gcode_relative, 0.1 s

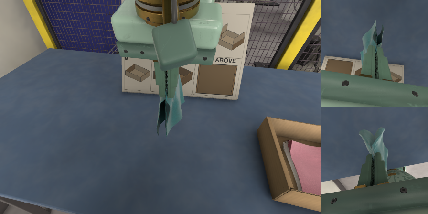R 559 51 219, -16 0 -99, 1 -100 0, 3. L 460 49 215, 18 0 -98, -1 100 0, 3. Base. Head 12 44. Camera 255 17 374, 70 15 -70, 21 -98 0

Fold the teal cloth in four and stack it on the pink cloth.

T1 G91 G1 X0.0 Y0.0 Z0.0 A0.0 B0.0 C0.0 S0.0
T2 G91 G1 X0.0 Y0.0 Z0.0 A0.0 B0.0 C0.0 S0.0
M100 (base) -2.5 -29.2 0.0
